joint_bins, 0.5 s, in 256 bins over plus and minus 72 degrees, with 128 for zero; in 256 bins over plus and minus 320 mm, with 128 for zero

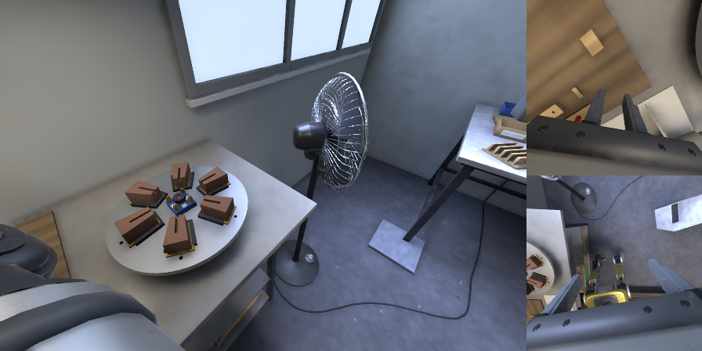R joints 149 32 -117 93 -42 98 -127, 375 -149 1286, 0 0 -100, 0 -100 0, 110. L joints 39 146 -100 116 -56 40 -25, 13 562 983, 1 -1 -100, 45 -89 1, 29. Torso joints 469. Base. Head 28 41. Camera 114 40 1351, 67 36 -65, 47 -88 0

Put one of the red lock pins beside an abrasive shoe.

128 128 128 128 128 128 128 255 125 125 99 118 157 112 86 67 128 128 128 128 128 128
